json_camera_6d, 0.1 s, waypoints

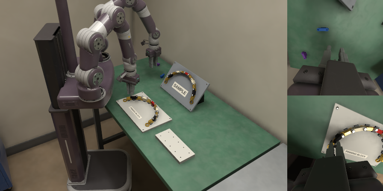R -76 -20 1454, 0 81 58, 88 28 -38, 10. L 63 -206 1650, -1 81 59, -77 37 -52, 26. Base. Camera 1753, 1 -81 -59
{"right": {"position": [-0.076, -0.020, 1.454], "rotation": [0.471, -0.511, 0.719, 0.882, 0.276, -0.382], "gripper": 0.010}, "left": {"position": [0.063, -0.206, 1.650], "rotation": [0.635, 0.458, -0.622, -0.772, 0.367, -0.519], "gripper": 0.026}, "base": [0.000, 0.000, 0.000]}

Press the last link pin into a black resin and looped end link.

{"right": {"position": [-0.074, -0.019, 1.455], "rotation": [0.472, -0.509, 0.720, 0.882, 0.280, -0.380], "gripper": 0.000}, "left": {"position": [0.064, -0.206, 1.650], "rotation": [0.635, 0.459, -0.621, -0.772, 0.367, -0.519], "gripper": 0.026}, "base": [0.000, 0.000, 0.000]}
